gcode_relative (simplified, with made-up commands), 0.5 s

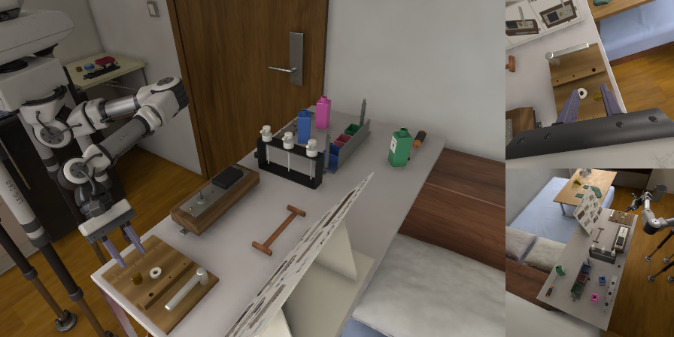R 658 -241 87, 57 -21 -80, -35 -94 -1, 39. Base. Camera 1146 -582 679, -34 73 -59, 93 37 -7

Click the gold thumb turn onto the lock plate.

G91 G1 X-1.0 Y-4.2 Z-25.6 A-0.2 B0.1 C-0.4 S38.8
